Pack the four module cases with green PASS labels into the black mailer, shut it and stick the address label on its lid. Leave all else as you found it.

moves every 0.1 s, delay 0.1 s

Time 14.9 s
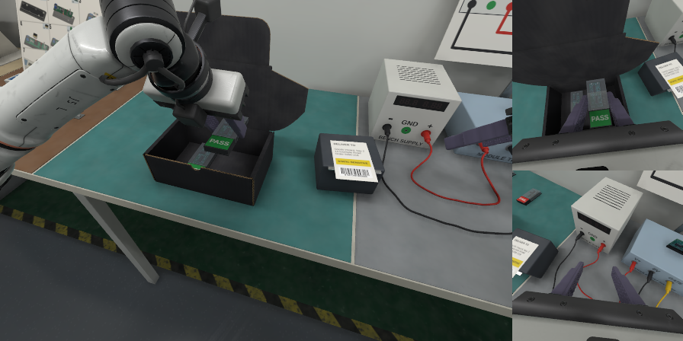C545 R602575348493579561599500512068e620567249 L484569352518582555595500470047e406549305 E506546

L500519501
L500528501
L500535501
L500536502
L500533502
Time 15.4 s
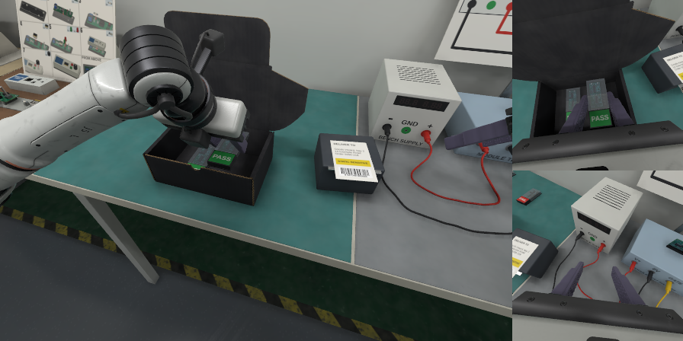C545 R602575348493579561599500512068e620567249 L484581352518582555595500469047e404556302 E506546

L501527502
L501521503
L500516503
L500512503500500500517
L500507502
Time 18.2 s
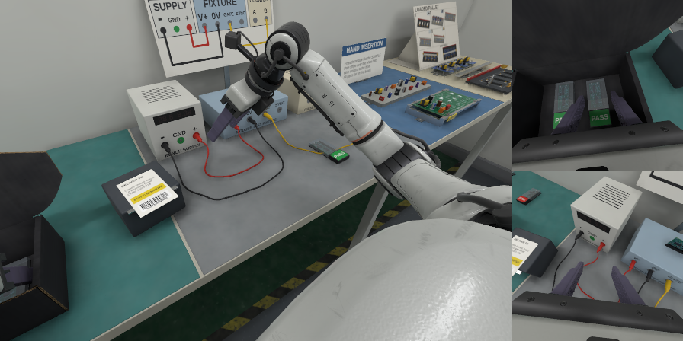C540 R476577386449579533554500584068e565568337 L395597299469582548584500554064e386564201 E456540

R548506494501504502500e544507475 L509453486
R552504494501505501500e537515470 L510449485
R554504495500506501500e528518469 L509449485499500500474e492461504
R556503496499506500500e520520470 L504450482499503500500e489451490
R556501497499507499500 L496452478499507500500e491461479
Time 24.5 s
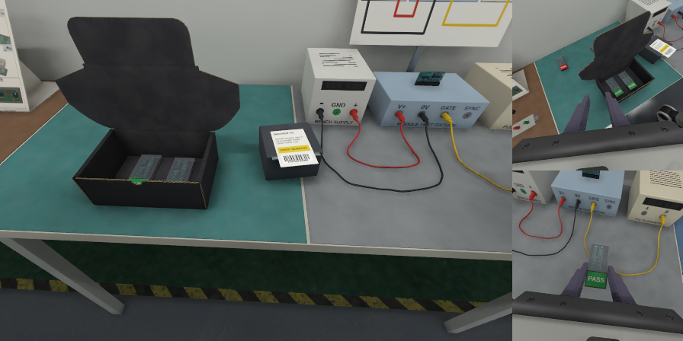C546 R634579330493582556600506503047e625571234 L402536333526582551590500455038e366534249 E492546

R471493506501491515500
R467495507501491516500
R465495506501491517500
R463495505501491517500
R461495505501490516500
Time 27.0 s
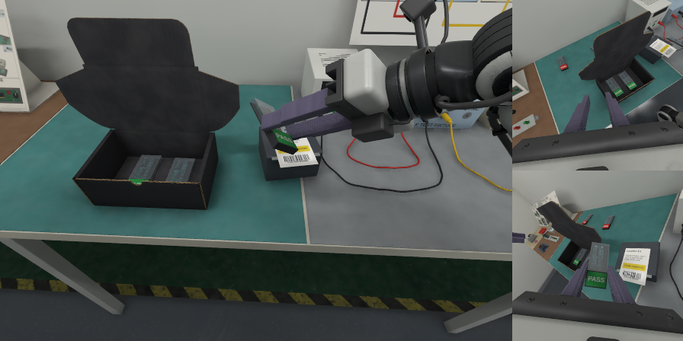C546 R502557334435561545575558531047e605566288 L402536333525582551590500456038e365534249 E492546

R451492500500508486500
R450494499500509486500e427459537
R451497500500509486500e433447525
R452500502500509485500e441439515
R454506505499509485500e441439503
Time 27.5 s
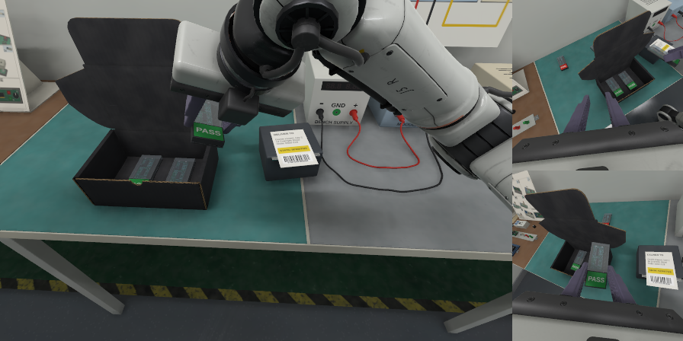C546 R475554334463576554593534516047e566544313 L402536333525582551590500455038e365533249 E492546

R456511507499510486500e440447493
R463520509499509486500e443468488
R472529510499508486500e449484485
R483528508499507489500e463494487
R492522505500505493500e477501491
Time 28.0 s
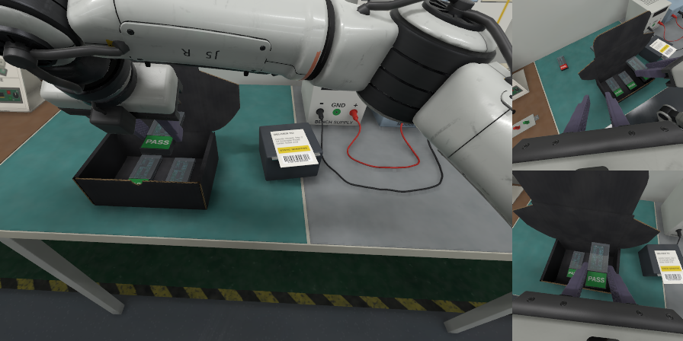C546 R455564339498583556600504497047e533521309 L402536333526582551590500455038e366534249 E492546

R498514502
hold
R500500500499500500500
hold
hold
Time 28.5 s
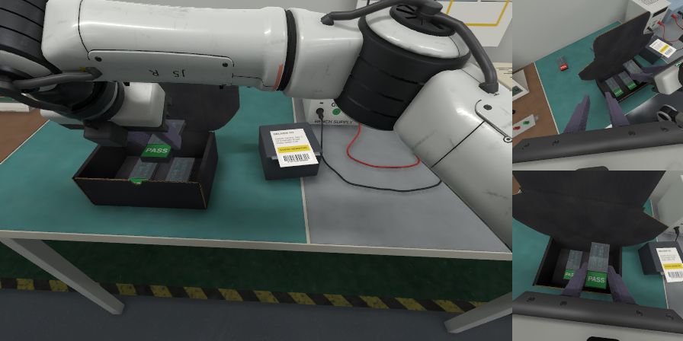C546 R454569340503583556600500494047e527521307 L402536333526582551590500455038e366534250 E492546

R500512501
R500526502
R500536503500499500500
R500539503
R501535504
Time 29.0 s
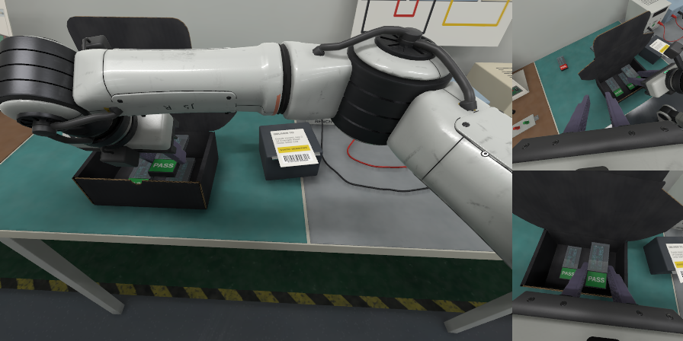C546 R454581341503583556600500495047e527526307 L402536333526582551590500455038e366534249 E492546

R501528504
R500521504
R500515503500500500517
R500508502
hold
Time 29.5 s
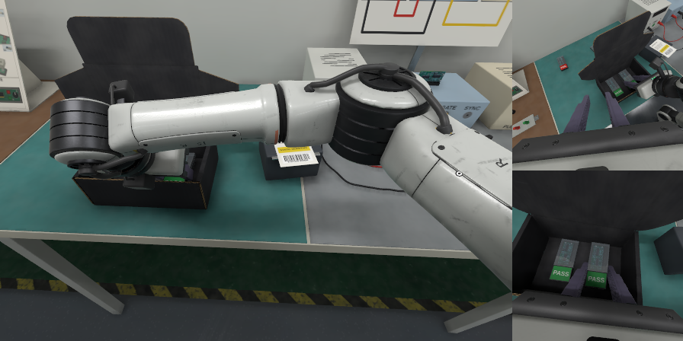C546 R454594343503583556600500495047e527533308 L402536333526582551590500455038e366534249 E492546

hold
hold
hold
R500490496
R500477492
R499464488
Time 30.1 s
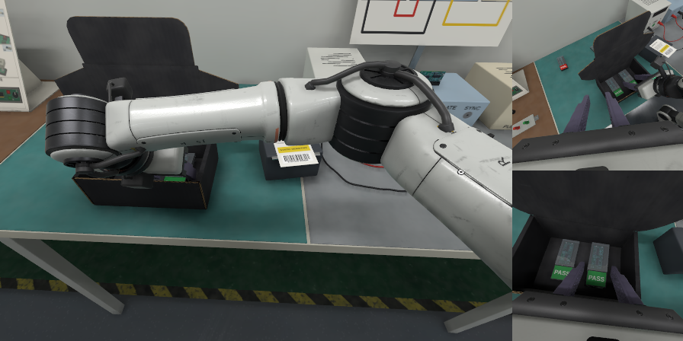C546 R454591342503583556600500495064e527533308 L402536333526582551590500455038e366534249 E492546

R499455485500500500504
R499451482e498468495
R501451482e499455491
R509453484500497500500e511454493
R520456487500494500500e525461497
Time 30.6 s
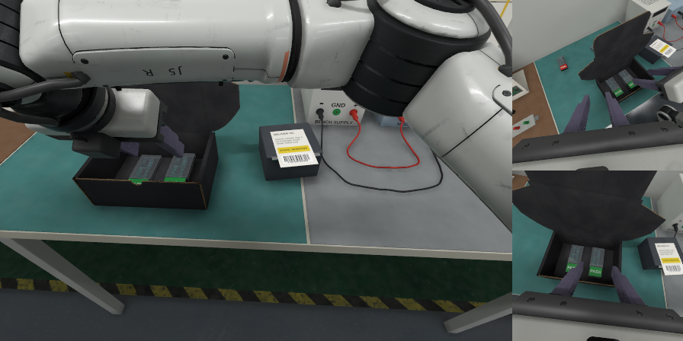C546 R455565333502583556600500496068e527516306 L402536333526582551590500455038e366534249 E492546

R532463492500493500500e539468501
R541470496501493500500e548478504
R546475500501493500500e553488505
R548478502500493500500
R549480503500493500500
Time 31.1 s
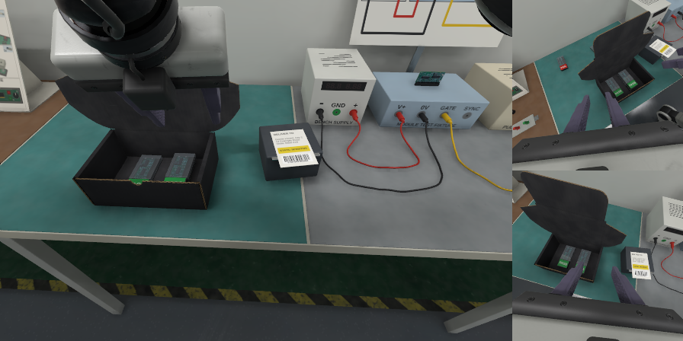C546 R475547330493581558599501510068e549501306 L402536333526582551589500455038e365534249 E492546

R549481503500493499500
R550482503500493499500
R550483503500493500500
R550484504501493500500
R550484504501493499500
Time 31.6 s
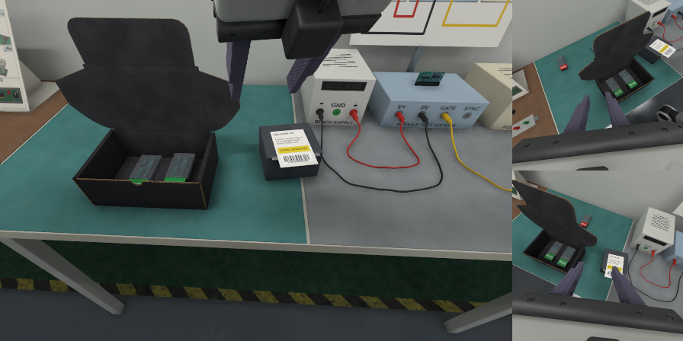C546 R502536331484580557597501525068e581503303 L402536333526582551589500455038e365534249 E492546

R550484504500493499500
R550484504500493500500
R550483503501493500500
R550483503501493499500
R549482503500493499500
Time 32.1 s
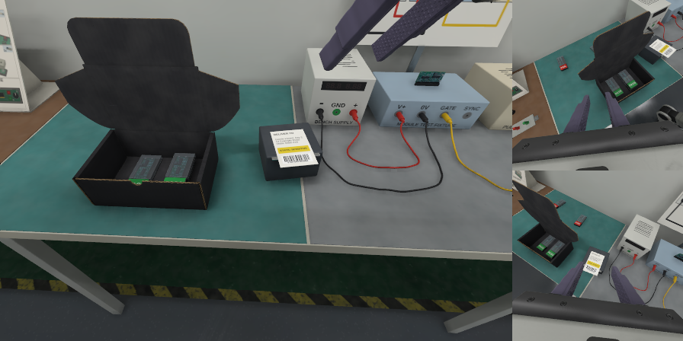C546 R530527332476579556592501539068e608511290 L402536333526582551589500455038e365534249 E492546

R549482503500493500500e528512470
R548482502501493500500e523509471
R545481501501494500500
R535485501501495500500
R524490501501497499500
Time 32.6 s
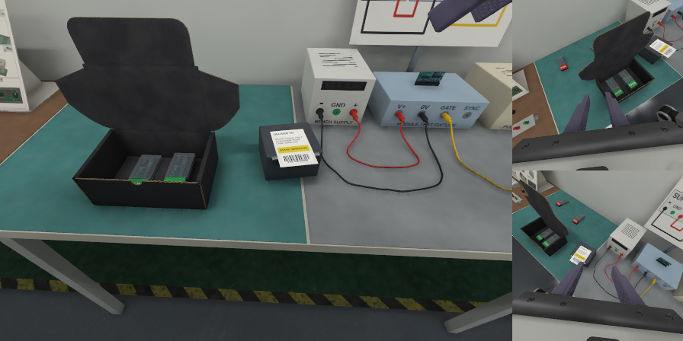C546 R556516333468578553586501551068e622518275 L402536333526582551589500455038e365534249 E492546

R512495501500499499500
hold
hold
hold
R500500500
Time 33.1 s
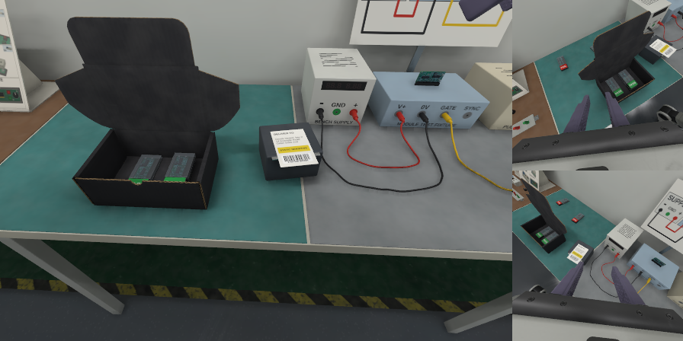C546 R560514333468579553585500552068e624519272 L402536333526582551590500455038e365534249 E492546

R500498500 L500498500
R500492500e501492499 L500492500e500493500
R500485500e501484498 L500485500e500484499
R500479499e500480500 L500479500e500480501
R500474500e498478503 L499474500e501478503
R500476501e499478502 L500477500e501478501
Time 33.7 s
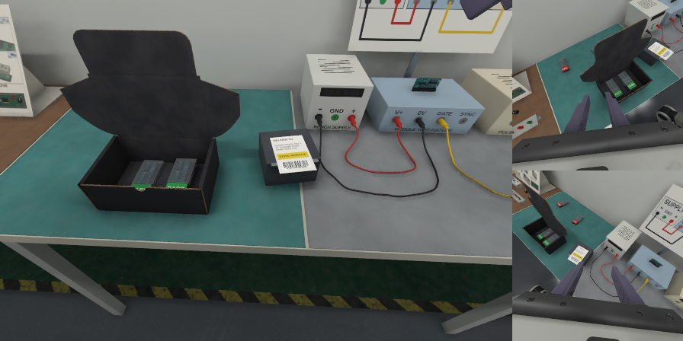C546 R560514333468579553585500552068e624518273 L402535333526582551590500455038e366533250 E492546

R500478500e500479500 L500479500e500479500
R500481500e501481499 L500480500e500480500
R500481500e501481499 L500480500e500480500
R500480500e501481499 L500480500e500480500
R500482500e501482499 L500482500e499481499
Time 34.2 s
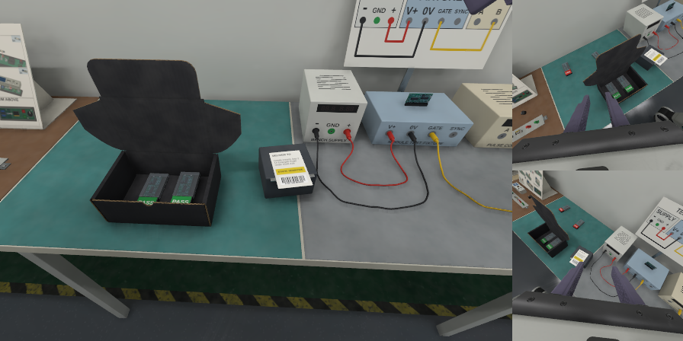C546 R560513333468579553585500552068e623518273 L402534333526582551590500455038e366533250 E492546

R500488500e503485497 L500488500e498484496
R500495500
L500500500
hold
hold
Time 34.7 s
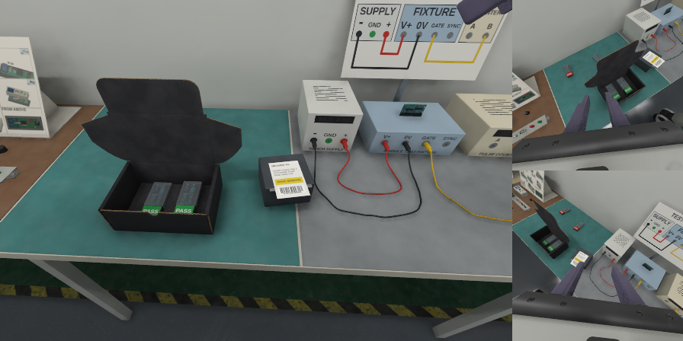C546 R560515333468579553585500552068e624519272 L402537333526582551590500455038e365534249 E492546

hold
B500500501
B500500507
B500500517
B500500528
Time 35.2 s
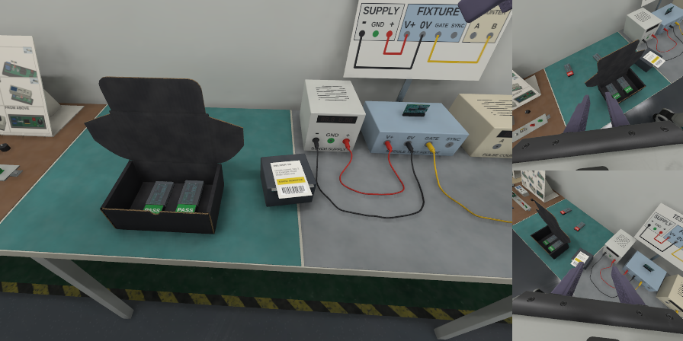C546 R560515333468579553585500552068e624519271 L402536333526582551589500455038e366534250 E492546

R499500500 L498500499 B500500538
B500500548
R499500500500499500500 B500500557
B500500564
B500500569
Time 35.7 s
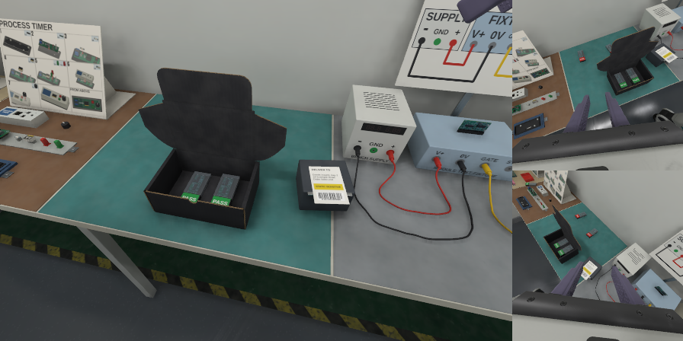C546 R560515333467579552585500553068e625519269 L402536333526582551590500455038e366534252 E492546

R499499500 B500500573
L499500499 B500500575
B500500576
R500500500 B500500575
B500500572
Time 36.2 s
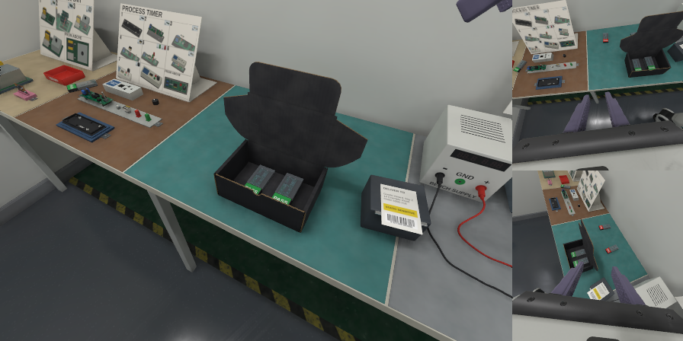C546 R560515333467579552585500553068e625519269 L402536333526582551590500455038e366534253 E492546

B500500568
R501500500 B500500562
L501500500 B500500555
B500500546
L501499501 B500500537
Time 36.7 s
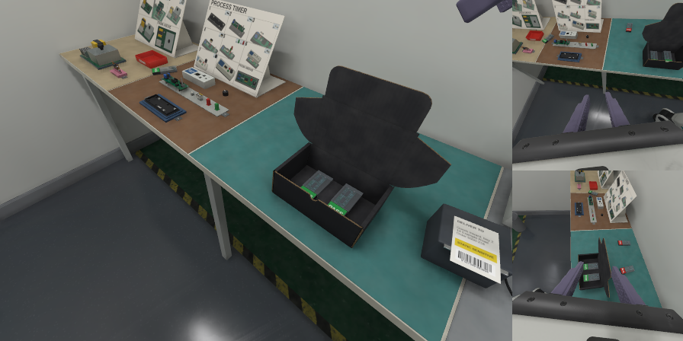C546 R560515334467579552585500553068e625519270 L402536333526582551590500455038e366534251 E492546

B500500527
R501500499 L501500501 B500500515
R502500499 B501500506
B507500508
B517500519
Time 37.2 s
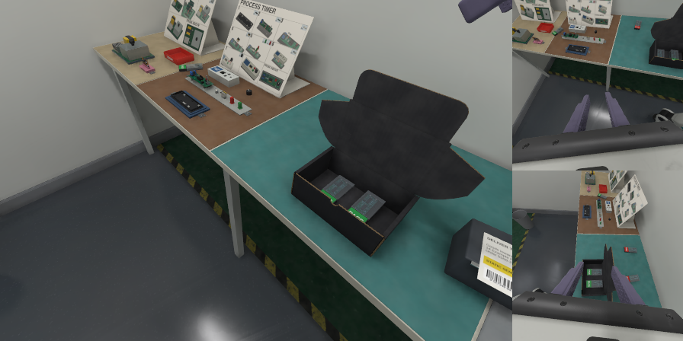C546 R560515333467578553585500553068e624519272 L402536333526582551589500455038e366534250 E492546

R498501503 B528501532
L498502502 B537502543
R498501502 B546502552
B553502560
B558503567
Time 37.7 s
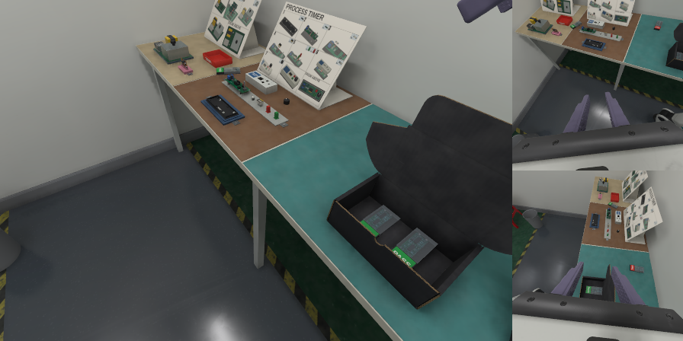C546 R560515334467578553585500553068e626519267 L402536333525582552590500456038e366534250 E492546

R499500501 L499501500 B562504572
R498499500 B564505574
B565505575
B564505574
B561504570
